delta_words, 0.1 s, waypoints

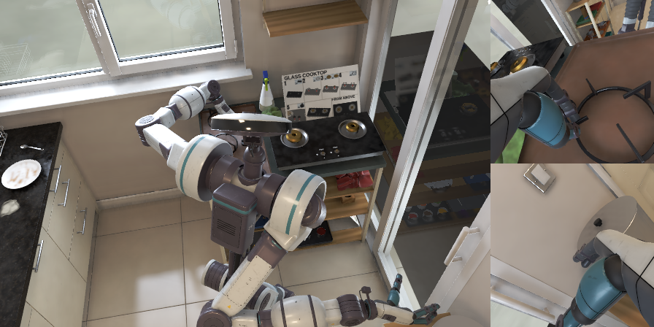R 477 1410 629, 71 17 68, 67 12 -73, 119, tips 21 -14 152, 30 130 154, 6 130 155. L -208 1583 1662, 0 100 0, -80 0 60, 0, tips 22 -48 152, 30 -66 154, 7 -66 154. Base. Camera 1660, -6 74 67, 100 8 0

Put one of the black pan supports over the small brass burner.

R left 1 near 1 tipaway 0t500500500i500500500m500500500 L left 1 up 44 tipaway 0t503475490i499516493m500509495 B500500500
